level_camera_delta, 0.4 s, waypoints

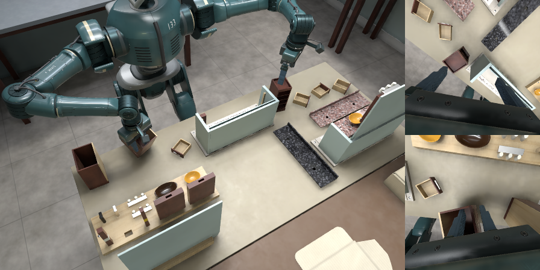R -231 901 615, 1 100 0, -66 1 -75, 32. L 329 779 872, -1 100 -1, -52 -1 -86, 110. Base. Camera 1039, 0 81 59, 100 0 0

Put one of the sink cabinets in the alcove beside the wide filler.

R494453504500501501500 L500500500 B500500500
